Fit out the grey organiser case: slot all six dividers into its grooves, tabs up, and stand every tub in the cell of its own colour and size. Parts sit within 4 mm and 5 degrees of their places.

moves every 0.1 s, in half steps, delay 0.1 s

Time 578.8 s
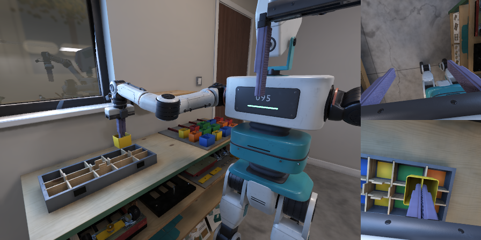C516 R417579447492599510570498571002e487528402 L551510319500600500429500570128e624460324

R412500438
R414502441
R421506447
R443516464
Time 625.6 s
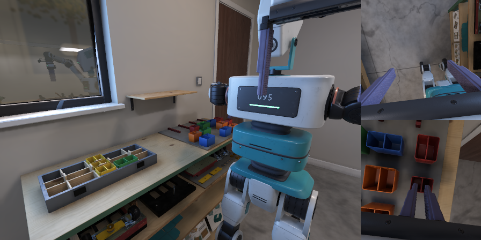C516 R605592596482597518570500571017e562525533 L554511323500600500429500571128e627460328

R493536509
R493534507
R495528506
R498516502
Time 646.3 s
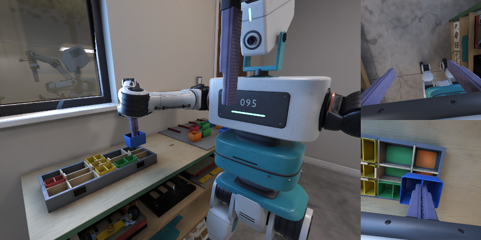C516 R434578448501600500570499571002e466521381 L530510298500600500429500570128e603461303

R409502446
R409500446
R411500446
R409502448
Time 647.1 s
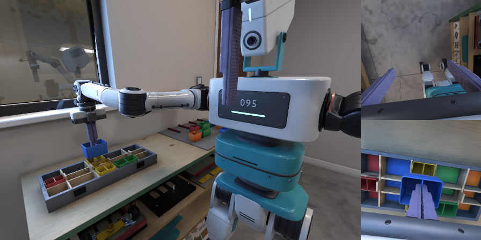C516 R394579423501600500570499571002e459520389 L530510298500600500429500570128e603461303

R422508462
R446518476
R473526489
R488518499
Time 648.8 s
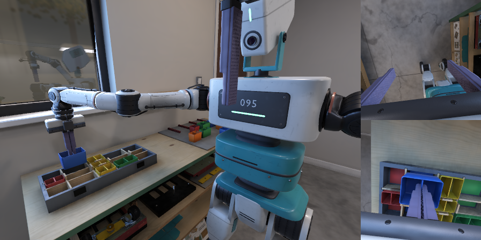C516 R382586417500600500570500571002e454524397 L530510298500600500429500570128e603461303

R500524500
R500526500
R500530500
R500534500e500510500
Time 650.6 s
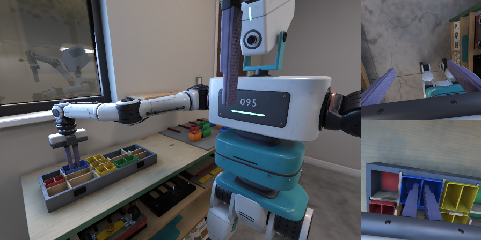C516 R382599417500600500570500571013e455530397 L530510298500600500429500570128e603460303

R508448505
R517442512
R537458526
R558480538502500500504e525490454
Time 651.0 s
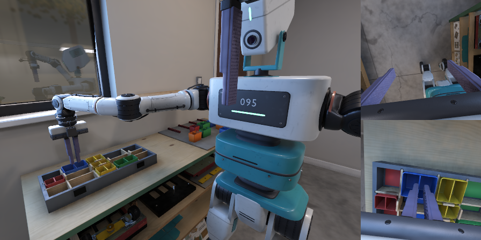C516 R386588420499600500570501571013e457525393 L530510298500600500429500570128e603460303

R575494550
R585498557502500500500
R588498562502500500500
R588498564502500500500
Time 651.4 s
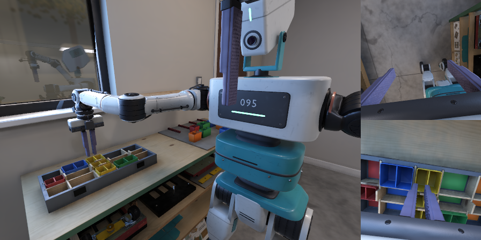C516 R401587430498600501570501571017e463526384 L530510298500600500429500570128e603461303

R586498565
R586498565504500498500e505500494
R585498567
R583498567502500500500
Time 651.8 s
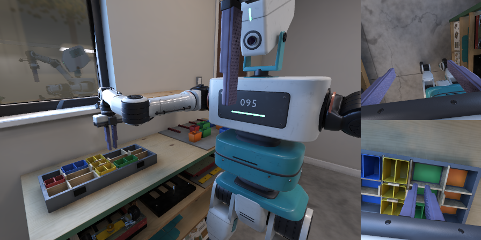C516 R423586446497600502570501571017e465526382 L530511298500600500429500570128e603461303

R581498569502500500500
R581500569
R581500571504500498500
R581498571
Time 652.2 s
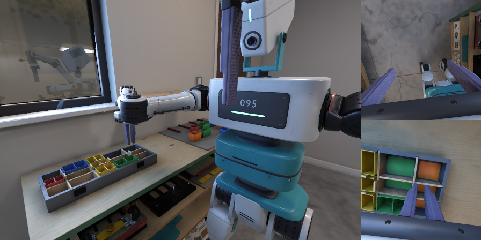C516 R441586461495600503570501571017e461527386 L530510298500600500429500570128e603461303

R579498571502500500500
R577500572
R575500574502500500500
R575500574
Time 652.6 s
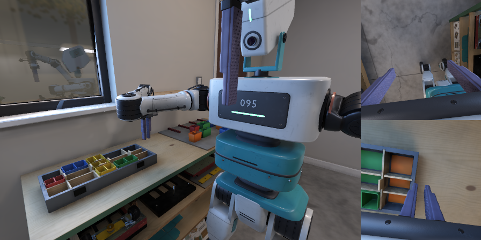C516 R456586475495600504570501571017e453525400 L530510298500600500429500570128e603461303

R575500574504500500500
R575500574
R573500574502500500500
R572500576502502500500
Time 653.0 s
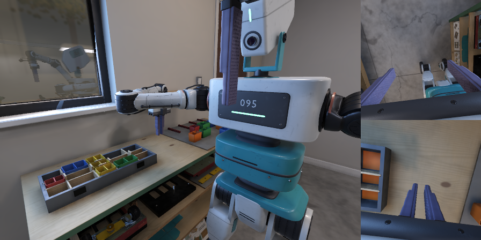C516 R473586492494600505570501571017e447524422 L530511298500600500429500570128e603461303

R572500578
R572500578504500500500
R570500578
R570502578502500502500
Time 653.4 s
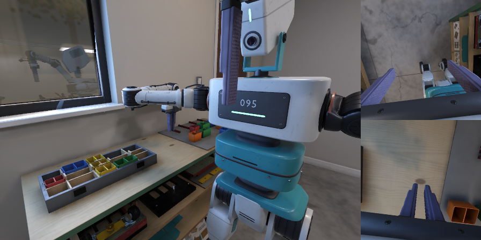C516 R491586511493600507570500571017e448522448 L530510298500600500429500570128e603461303

R570502578502500502500
R570502578
R570502580504500500500
R570502580
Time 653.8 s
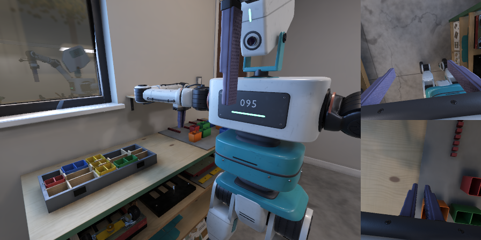C516 R506586528491599507570501571017e458523472 L530510298500600500429500570128e603461303

R568502580504502500500
R566502579
R564504579504500500500
R559506573504500502500e566502559
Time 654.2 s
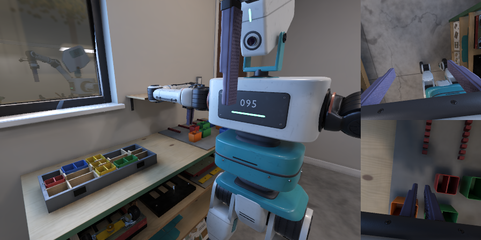C516 R520587544491599508570501571017e472524489 L530510298500600500429500570128e603461303

R541514553e548500541
R521520532e528502523
R506514517e509502509
hold
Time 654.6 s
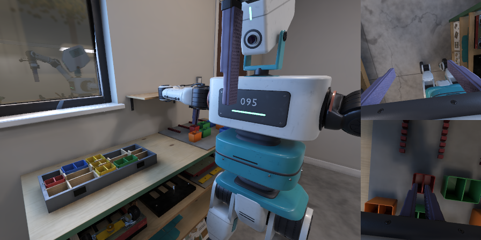C516 R528590554490599509570501571017e481525496 L530511298500600500429500570128e603460303

hold
hold
R498510502
R495522506
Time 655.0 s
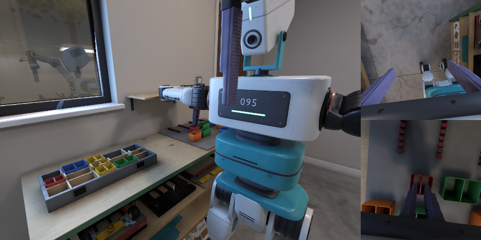C516 R528590554490599510571500571017e480525496 L530510298500600500429500570128e603460303

R493532505
R495538506
R496534504
R498526502
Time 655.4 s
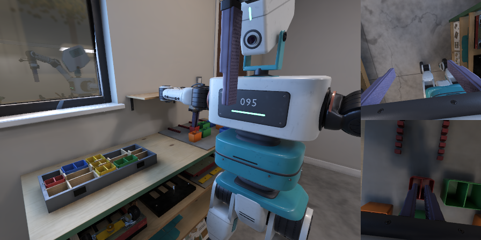C516 R526598555490599509570500571017e481526496 L530510298500600500429500570128e603460303

R500514502
R500506500
hold
R500500500500500500483
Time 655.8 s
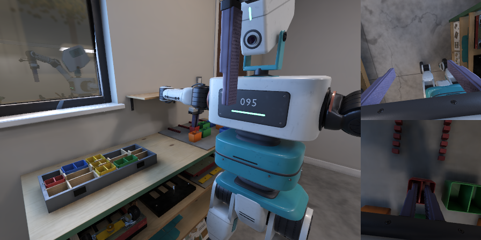C516 R526600556490599509570500571017e481526496 L530510298500600500429500570128e603460303

hold
hold
hold
hold
hold
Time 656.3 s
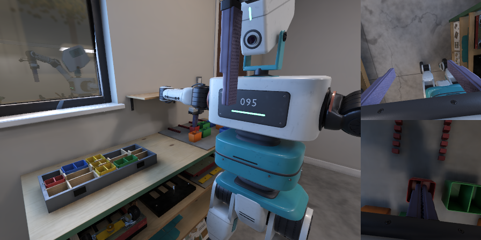C516 R526600556490599510570500571002e481526496 L530510298500600500429500570128e603460303

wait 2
R500480500
R500460500
R498438498
R497424494
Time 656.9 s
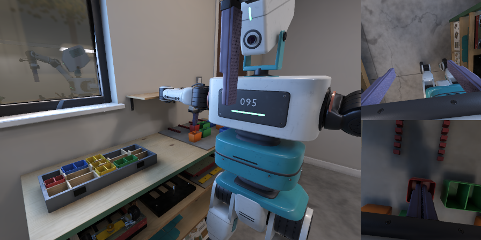C516 R526594556490599510571500571002e480525495 L530510298500600500429500570128e603460303

R484428476
R470446459
R456470437
R444488420
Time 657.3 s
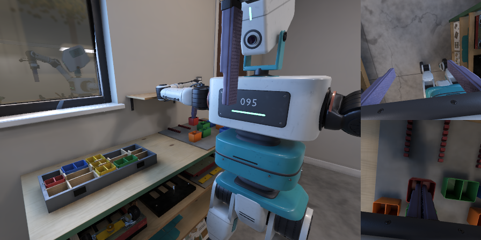C516 R520580547490599510571500571002e472523489 L530510298500600500429500570128e603460303

R439496413
R437496413
R437498413e439506415
R437498413e445508408
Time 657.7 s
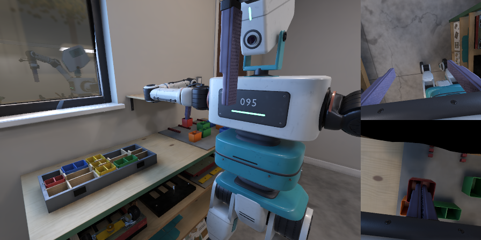C516 R508579530490599511571499571002e457523471 L530510298500600500429500570128e603460303

R435498413e454510401
R435498415
R435498415e466498388
R433498415e477484377
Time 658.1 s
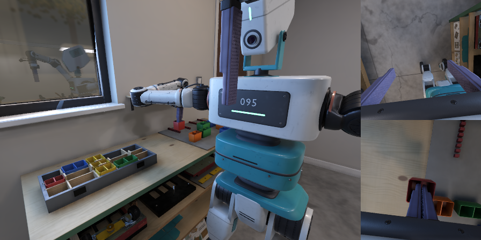C516 R494579511490599510571499571002e448525447 L530510298500600500429500570128e603460303

R432498416
R432498418
R432498418e512484369
R430498418e524480368
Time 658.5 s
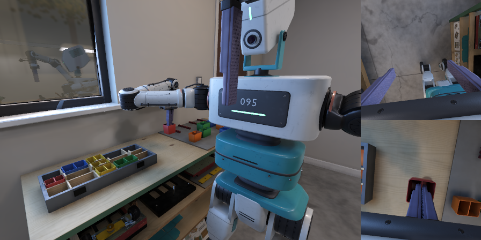C516 R477578490490599510571500571002e448523418 L530510298500600500429500570128e603460303

R428496418e535502381
R428498420
R428500420
R428500420
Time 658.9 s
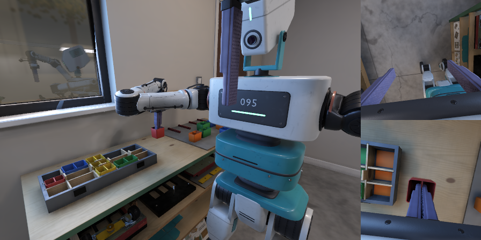C516 R463578475491599510571499571002e457525392 L530510298500600500429500570128e603460303

R428498420
R426498420
R428500420
R430500420
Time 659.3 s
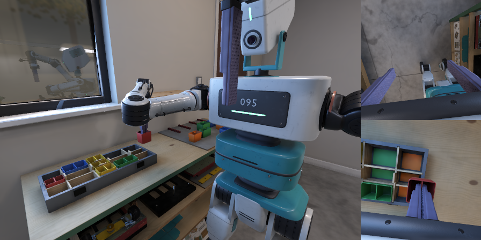C516 R447578457491599510570500571002e469528377 L530510298500600500429500570128e603460303

R430500420
R430500418
R432500416
R432500416
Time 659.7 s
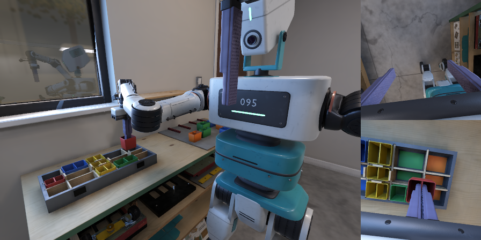C516 R431578439491599510571499571002e477529370 L530510298500600500429500570128e603460303

R432502416
R434502417
R435500415
R435500415
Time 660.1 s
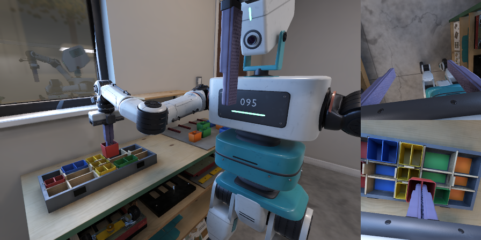C516 R415578418491599510571499571002e480529368 L530510298500600500429500570128e603460303

R435502415
R435502415
R437500415
R437500415e476480518
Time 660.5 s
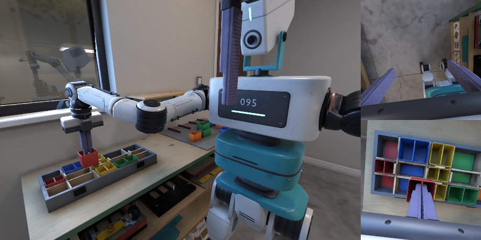C516 R402579401491599510571499571002e477528370 L530510298500600500429500570128e603460303

R438502417
R445506426
R463518450
R479524474
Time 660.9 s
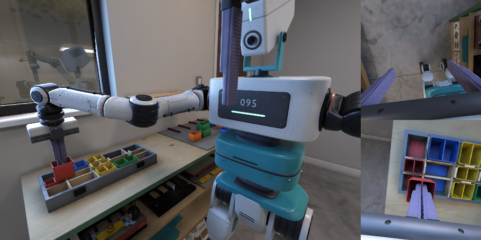C516 R390580383491599510570499571002e470526376 L530510298500600500429500570128e603461303

R489518491
hold
hold
hold
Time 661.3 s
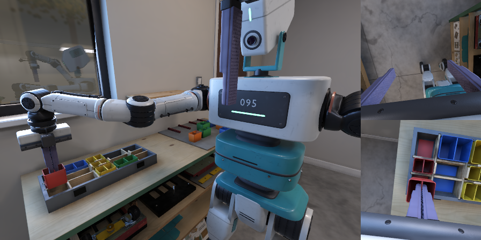C516 R388583381490599509571500571002e469527377 L530510298500600500429500570128e603461303

R498502502
R496506504498500500500
R498506504
R500506502
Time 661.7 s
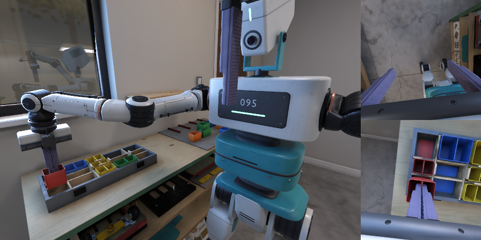C516 R388584382490599509571501571002e469527377 L530510298500600500429500570128e603461303

R500512500
R500520500
R500524500
R500526500
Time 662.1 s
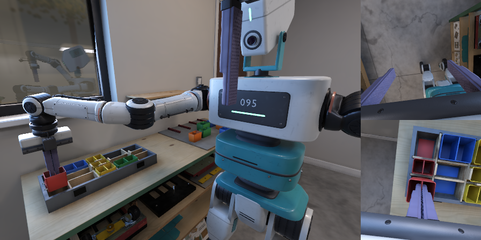C516 R388589382490599509571501571002e469529377 L530510298500600500429500570128e603461303

R500528500
R500530500
R500534500
R500536500
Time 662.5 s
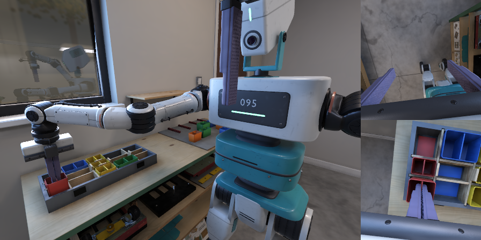C516 R388595382490599509571501571002e469533377 L530510298500600500429500570128e603461303

R500534500
R500528500
R500516500
R500506500
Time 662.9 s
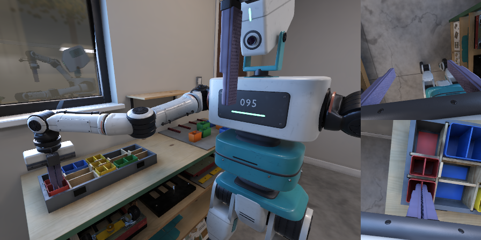C516 R388601382490599509571501571002e470536378 L530510298500600500429500570128e603461303

hold
hold
R500502500500500500511
hold
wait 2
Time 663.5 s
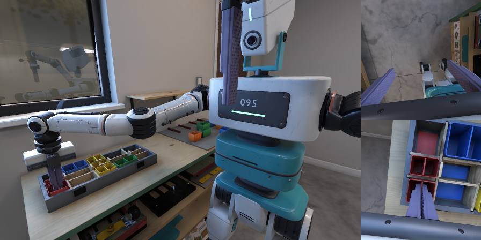C516 R388601382490599509571501571013e470536378 L530511298500600500429500570128e603461303

hold
hold
R500492500
R502480498
R504464496e503474492
